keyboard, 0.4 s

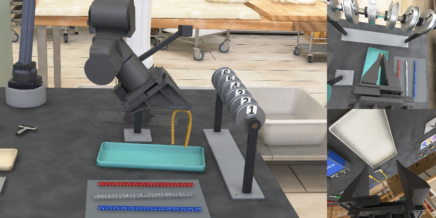R -697 374 1016, 25 91 -34, 94 -31 -13, 75. L 61 362 1007, 65 76 0, 1 -1 -100, 6. Camera 489, 2 35 94, 100 -4 0

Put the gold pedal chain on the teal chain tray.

L> a27 f30 w3 x5
